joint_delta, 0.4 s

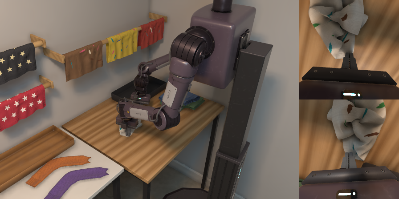R joints 41 12 -62 39 -56 -31 -15, 495 -111 814, -3 10 -99, 95 32 1, 1. L joints 7 6 -20 68 -33 -66 -29, 434 95 814, 2 -10 -99, -98 -18 0, 2. Torso joints 944. Base. Camera -287 1061 1822, 44 -72 -54, -84 -53 3

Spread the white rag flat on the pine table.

R486535510582481471551499 L459482529561567464422498 B500500500
